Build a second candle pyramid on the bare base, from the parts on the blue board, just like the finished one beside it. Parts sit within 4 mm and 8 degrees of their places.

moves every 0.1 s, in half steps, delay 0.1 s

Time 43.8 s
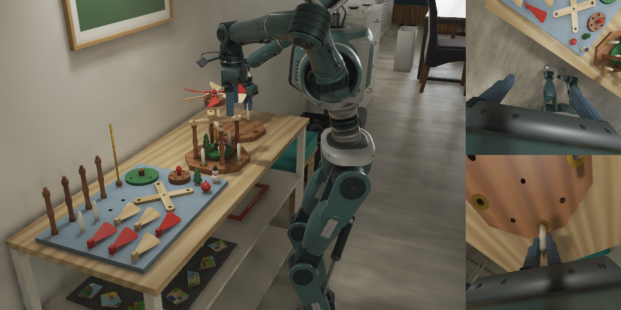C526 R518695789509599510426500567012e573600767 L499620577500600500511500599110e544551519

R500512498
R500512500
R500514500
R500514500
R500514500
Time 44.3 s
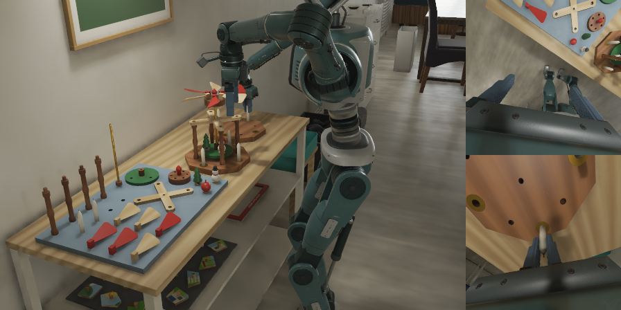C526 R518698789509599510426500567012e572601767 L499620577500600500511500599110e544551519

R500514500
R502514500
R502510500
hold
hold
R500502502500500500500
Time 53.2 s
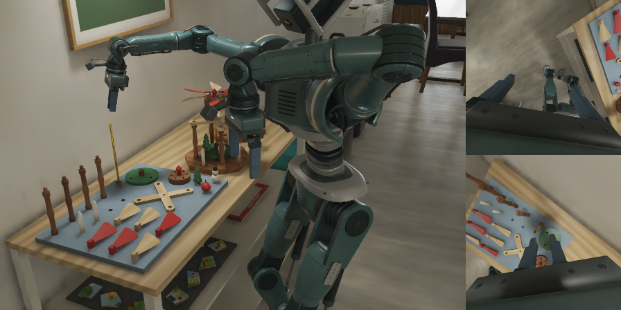C526 R393639637478597491460500592024e474588675 L506620481500600500465500594110e572551451

hold
hold
hold
hold
hold
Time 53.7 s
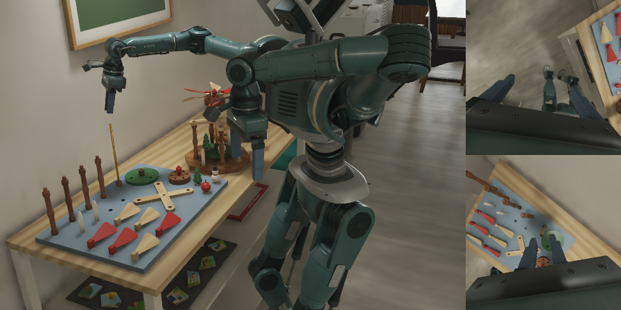C526 R392639635478597490459500591024e472588671 L507620480500600500464500593110e573551449

hold
hold
R493510505
R485522508
R487534506
R494536503
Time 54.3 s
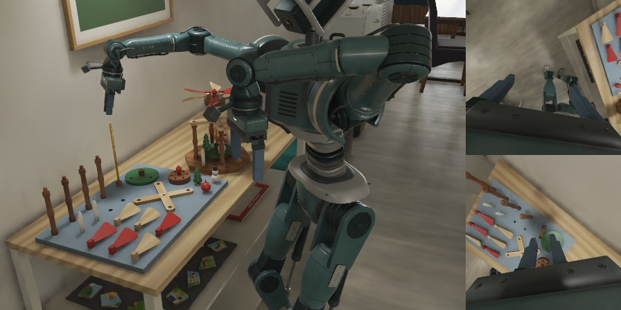C526 R390641635478597490459500591024e471588670 L507620480500600500464500593110e573551449

R498524500
R500508500
hold
hold
hold
R513510488
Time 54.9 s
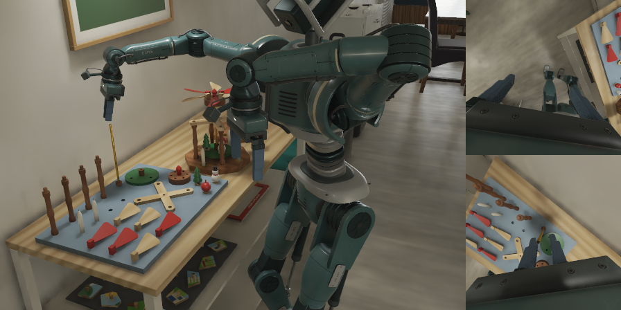C526 R390646635478597490459500591024e470590670 L506620480500600500464500593110e573551449

R523526477
R522546481
R511556491
R504554498
R502542498
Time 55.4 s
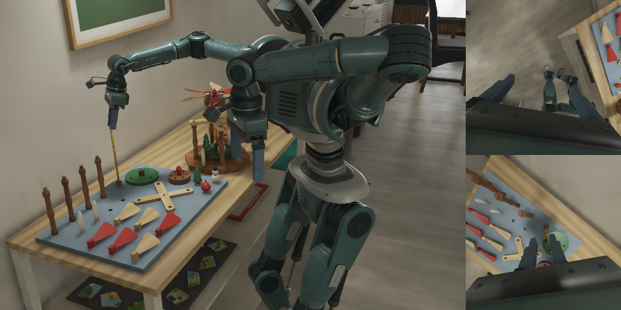C526 R393654632478597490459500591024e471592671 L507620480500600500464500593110e573551449

R500524500
R500508500500500500475
hold
hold
hold
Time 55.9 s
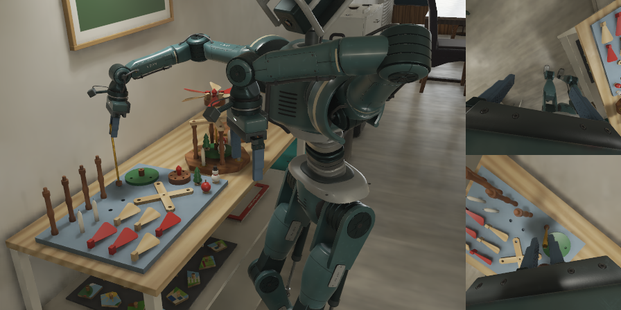C526 R393660632478597490459500591015e471594671 L506620480500600500464500593110e573551449

hold
hold
R502496498
R502478498
R502456502
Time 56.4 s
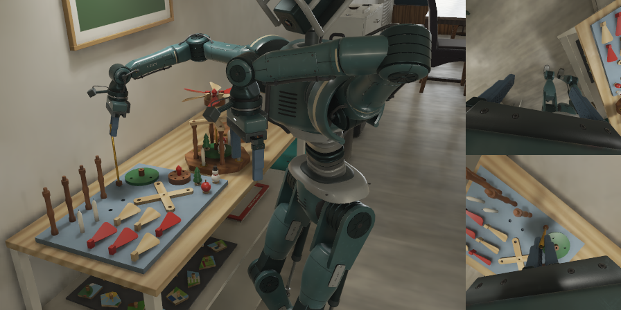C526 R393660632478597491459499591006e471594671 L506620480500600500464500593110e573551449

R508432515498508498500
R517422536498518498500
R531440567500534500500
R544468595502548500500
R550488608502554498500
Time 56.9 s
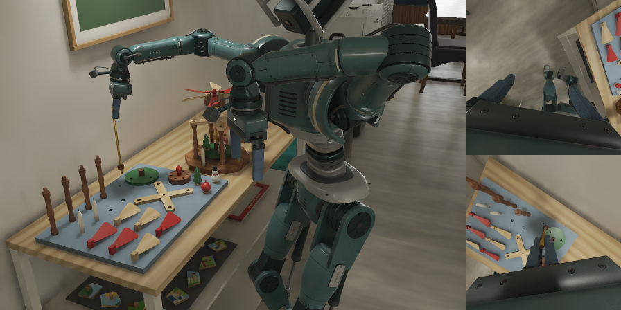C526 R397644639477597493471500596006e477591676 L506620480500600500464500593110e573551449

R552496610500556498500
R552500608500556498500
R554500610500556498500
R554500610499556496500
R552500610500556498500
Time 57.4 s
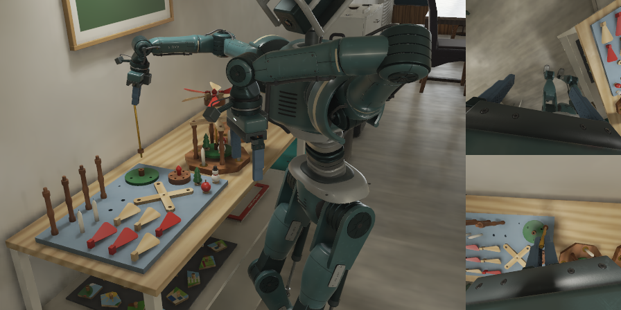C526 R410643668478598504522500598006e494595688 L506620480500600500464500593110e573551449

R552500608500556498500
R554500608500556498500e546520514
R556500608500556498500e542520511
R554500604500554498500e531518508
R544500589500546498500
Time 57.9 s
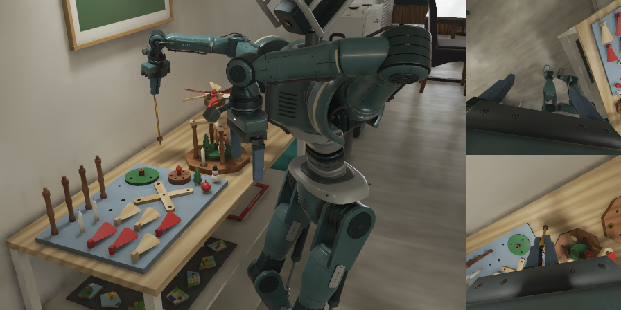C526 R425643697485598513567501574006e507600693 L507620480500600500464500593110e573551449

R535502568500534498500
R519498536500518500500
hold
R498500500502500500500
R498500498
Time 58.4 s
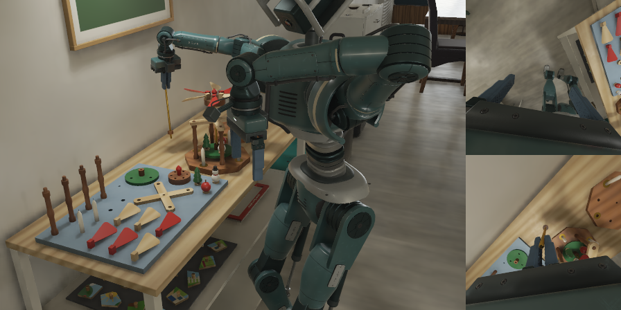C526 R432643712489598516584501554006e511602694 L507620480500600500464500593110e573551449

B500500499
B500500492
B500500478
B500501462
B499502448
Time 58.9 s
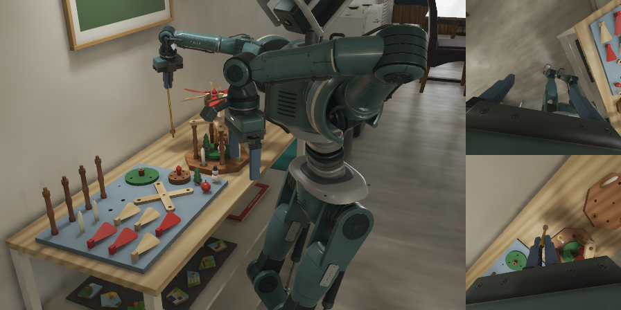C526 R436643715490598517585500552006e514602695 L504620481500600500466500594110e570551449

B499502437
B500502430
B500502427
B500503428
B500502432
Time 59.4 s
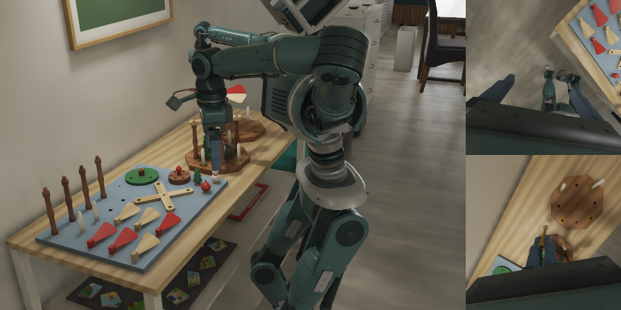C526 R473643739494598518595500531006e545602702 L486620496500600500489500599110e542551449

B500502441
B500501453
B500501467
B500501482
hold
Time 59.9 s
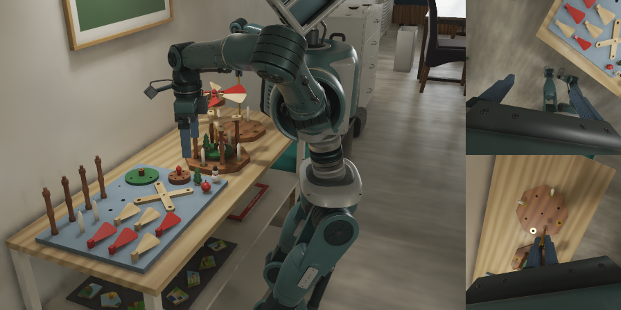C526 R508643752498598519599500512006e571602701 L473620511500600499508501600110e519551454

hold
hold
hold
hold
hold
R490498517
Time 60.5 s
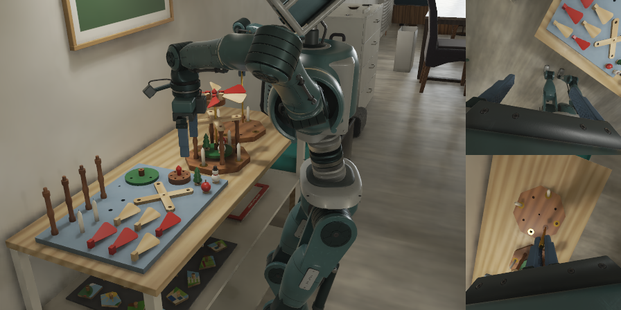C526 R510643753498598519599500511006e572602701 L472620512500600500509500600110e518551454

R478498535500502500500
R466512551
R465528555
R477538537
R492540515
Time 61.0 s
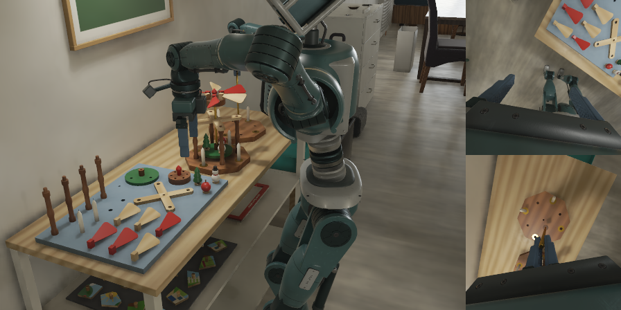C526 R504646762498598519599500510006e562598703 L472620512500600500509500600110e518551454

R501528504
R500510500
hold
hold
hold
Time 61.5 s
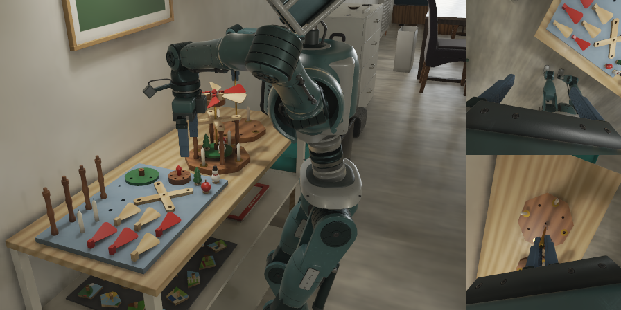C526 R503651764498598519599500510006e560597703 L472620512500600500509500600110e518551454

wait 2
R500502502
R502506504502500502500
R503508506504500501500
R503508508504500501500
R503508508504500501500
R503510506
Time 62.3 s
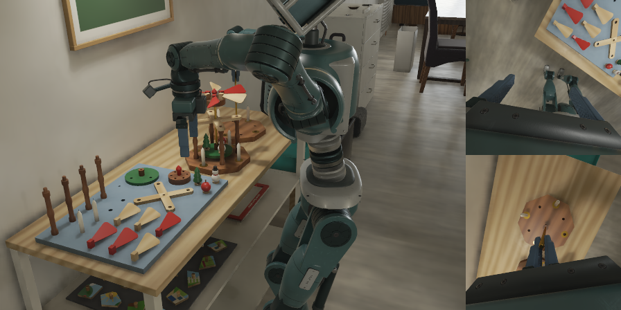C526 R503653765497598521599501510006e560597703 L472620512500600500509500600110e518551454

R502512502502500500500
R500512500
R500512500
R500510500
R500510500
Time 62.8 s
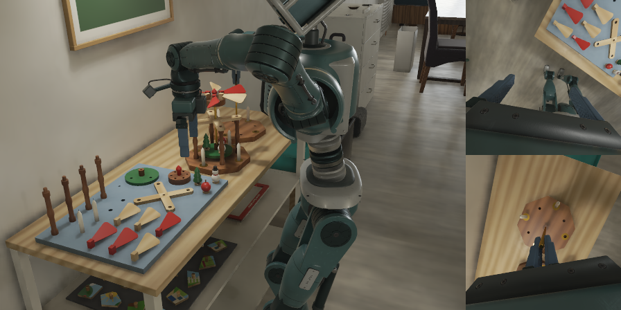C526 R503656766497597523599501510006e561598703 L472620512500600500509500600110e518551454

R500512500
R500512500
R500512500
R500512500
R500508500
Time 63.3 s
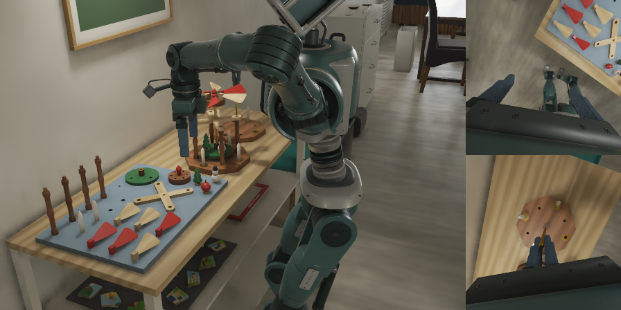C526 R503659766497597523599501510006e561598703 L472620512500600500509500600110e518551454

R500504500
hold
hold
R500502500
hold
hold
hold
R500500500
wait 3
R500500500500500500512
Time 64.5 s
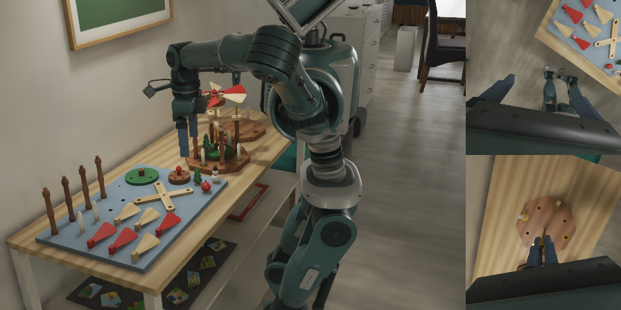C526 R503659766497597523599501510006e561598703 L472620512500600500509500600110e518551454

hold
hold
hold
R500496500
R500472500
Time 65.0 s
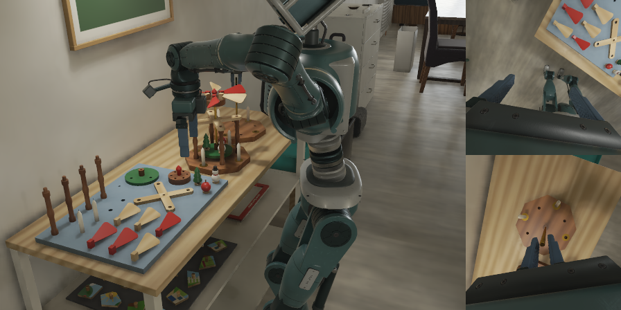C526 R503659766497597523599500510018e561598703 L472620512500600500509500600110e518551454

R498442498502500500520
R495414489506504499500
R487402475512510500500
R481422460520516501500
R478452454524518501500
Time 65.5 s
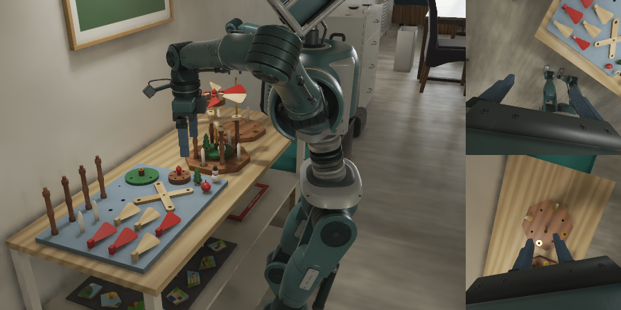C526 R502641762498596529600501506038e563598703 L472620512500600500509500600110e518551454

R486480468516512500500
hold
R500502500
hold
hold
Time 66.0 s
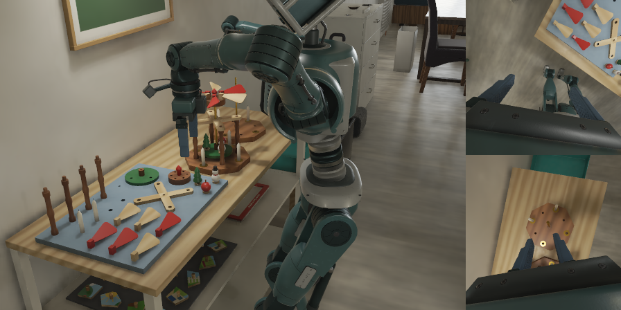C526 R499637757500592538600501498038e566598703 L472620512500600500509500600110e518551454

hold
B500500501
B501503509
B504509526
B506516544
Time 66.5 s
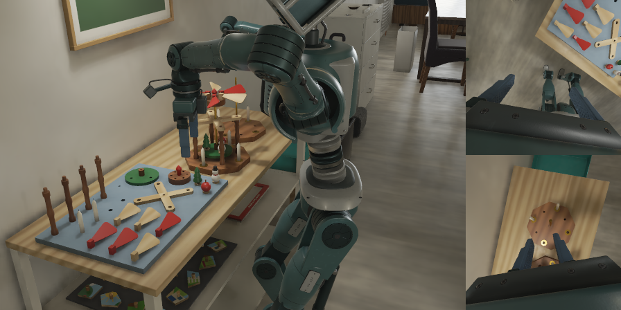C526 R496637755499592538600501500038e564598702 L473620510500600499508501600110e519551453

B507521556
B507523560
B507520555
B505515542
B503508523
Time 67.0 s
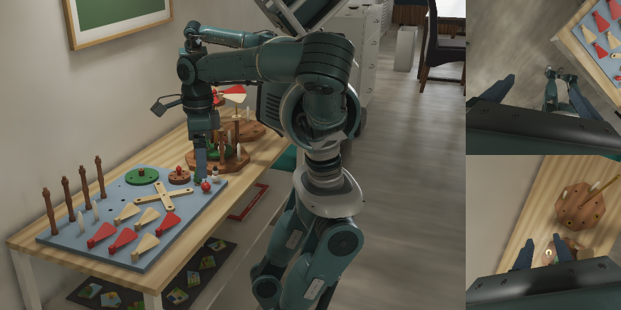C526 R456636728492592538598501520038e535598691 L482620483500600500488500599110e537551438

B502504512
B505505519
B509510537
B512516553
B514518560
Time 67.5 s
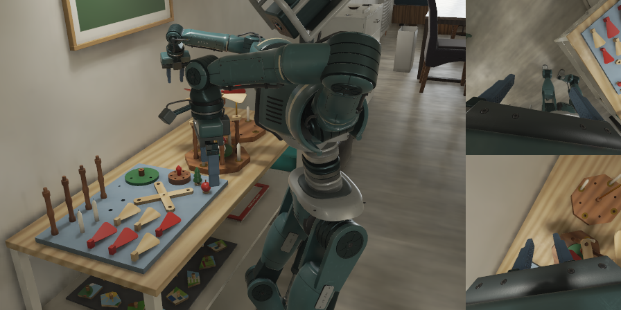C526 R437637714488592536596501529038e520598684 L487620472500600499478501598110e547551432

B514518558
B511514547
B507509530
hold
hold
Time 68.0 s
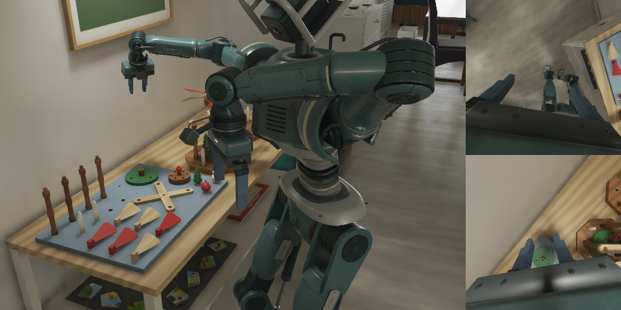C526 R408636683482592534589501545038e493598666 L498620453500600500462500593110e565551423

hold
hold
hold
hold
hold
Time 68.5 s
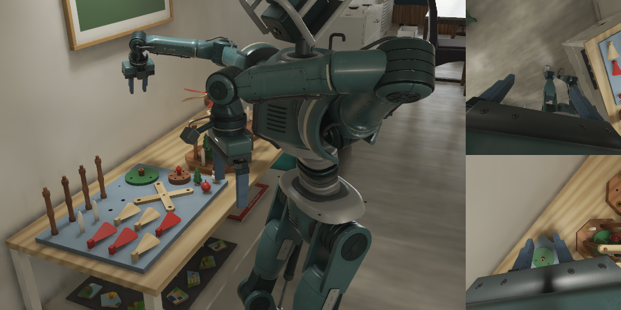C526 R409637684482592534590501545038e493598666 L498620453500600500463500593110e565551423

R490522487504504501500
R478546471511510505500
R466570456517514506500
R461584447521516507500
R460592443523518509500
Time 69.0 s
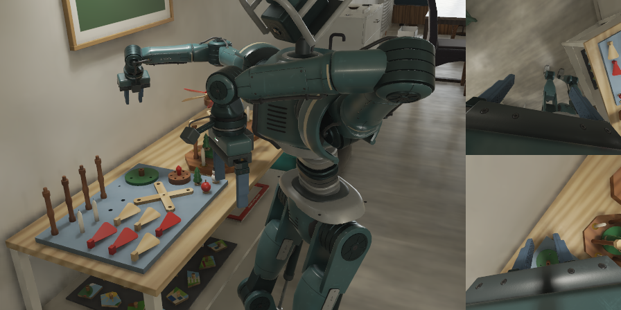C526 R404648677482588543593500537038e489597665 L498620454500600500463500593110e565551423

R462592442523518509500
R470594441523518507500
R480594440525520505500
R503592441525520505500e424520439
R527588444523518505500e443526447
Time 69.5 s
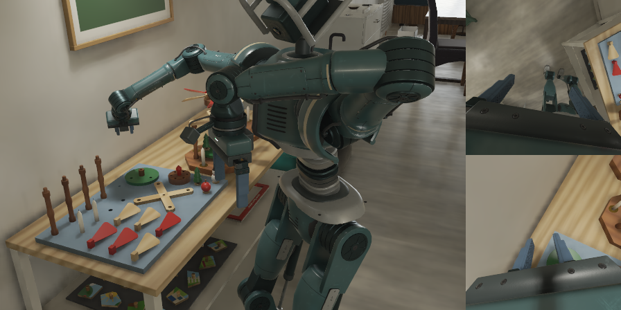C526 R397672661486575565598499521038e469600653 L498620454500600499463500593110e565551423

R561576458519516504500
R581570469514512502500
R560566484508508501500
R529562492
R510540497
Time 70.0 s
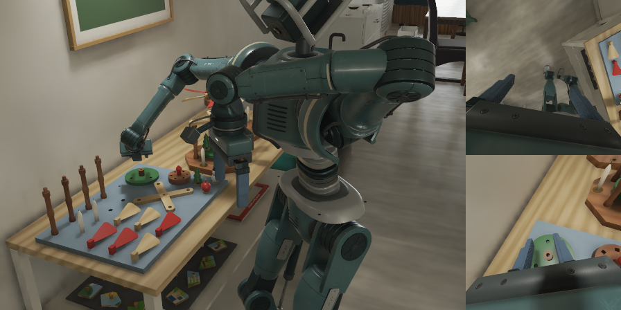C526 R411692653492565576599500510038e462607645 L498620454500600499463500593110e565551423

hold
hold
hold
hold
hold
Re504506503
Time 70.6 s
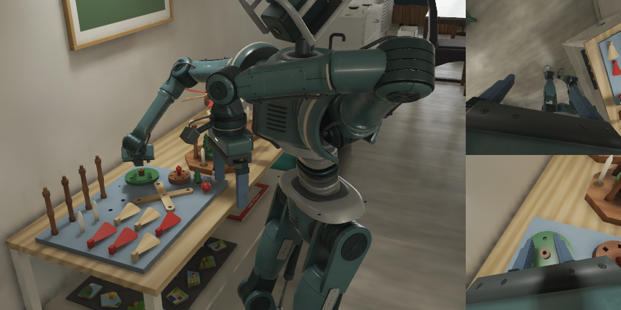C526 R411695653493565575599500510038e461609643 L498620454500600500463500593110e565551423

Re511516509
R500502500e515522510
Re517526510
Re517522510
Re515520508
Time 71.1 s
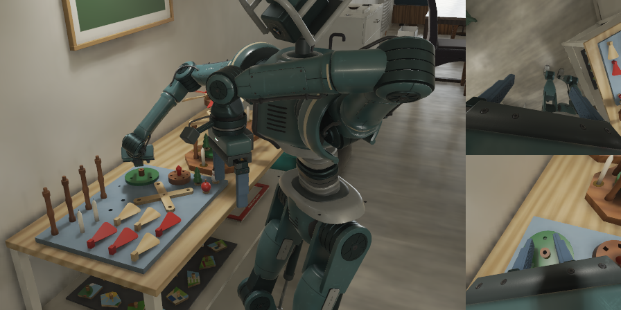C526 R411695653493565575599500510038e463613645 L498620454500600500463500593110e565551423

Re517522508
Re515522506
Re517524506
Re515522504
hold
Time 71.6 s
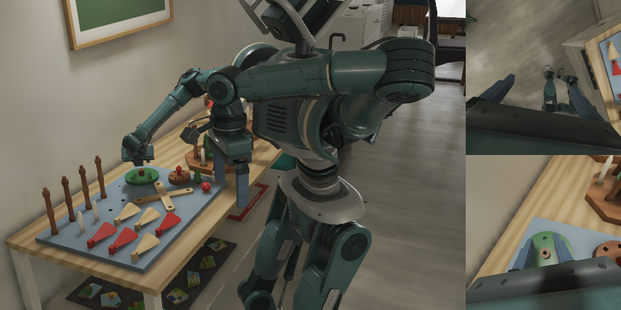C526 R411695653493565575599500510038e467619647 L498620454500600500463500593110e565551423

Re506508501
hold
hold
hold
R497520490
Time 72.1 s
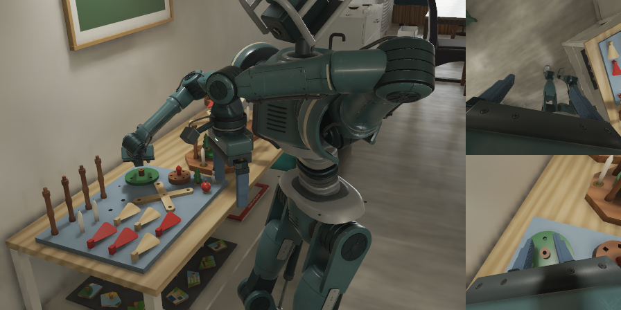C526 R411695653492565576599500510038e469621647 L498620454500600500463500593110e565551423

R495540480500498502500
R496550484
R499544494500500500500
R500528500
hold
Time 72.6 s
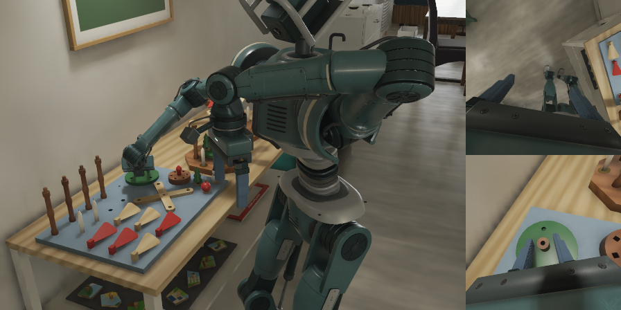C526 R411705650492565576599500511038e467627643 L498620454500600500463500593110e565551423

R500500500
hold
R500500500500500500461
hold
R500500500
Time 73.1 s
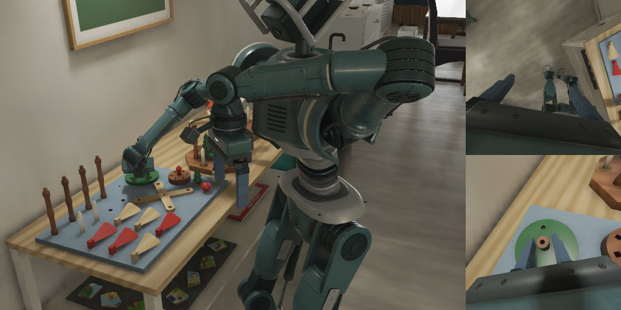C526 R411705650492565576599500511029e467627642 L498620454500600500463500593110e565551423

hold
hold
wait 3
R495468495500496500500
R486436488500490500500
R466414468500474500500
